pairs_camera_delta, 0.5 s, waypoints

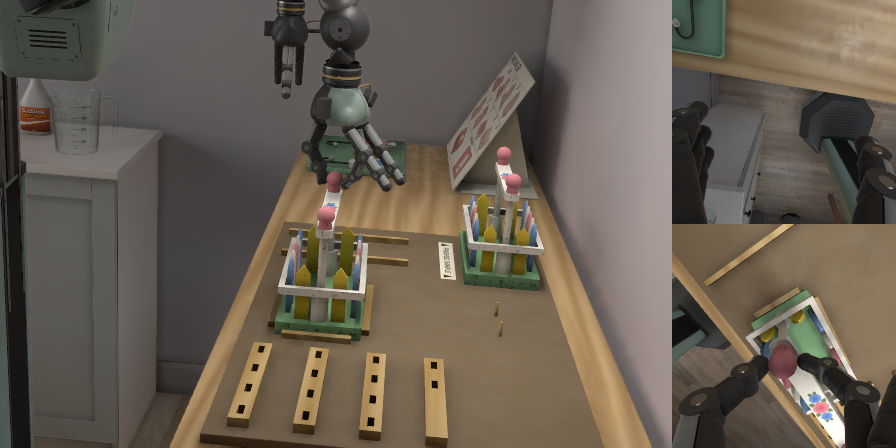R -1 -75 1564, -6 95 31, 86 21 -47, 24, tips 0 -22 145, 23 103 129, 0 20 147, -23 103 129. L -104 -298 2116, -6 94 32, 2 33 -95, 126, tips 0 76 145, 23 -74 147, 0 -74 147, -23 -74 147. Base. Camera 631, 7 -95 -32

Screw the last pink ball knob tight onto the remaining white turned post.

R: position x=+0 y=+0 z=+1 rotation rx=-0.5 ry=+4.9 rz=+1.7 grip=-20 thumb thumb_x=+0 thumb_y=+22 thumb_z=-9 index index_x=+0 index_y=-6 index_z=+5 middle middle_x=+0 middle_y=-30 middle_z=-15 ring ring_x=+0 ring_y=-6 ring_z=+5 | L: position x=+0 y=+0 z=+0 | base forward=+0 left=+0 turn_left=+0.0
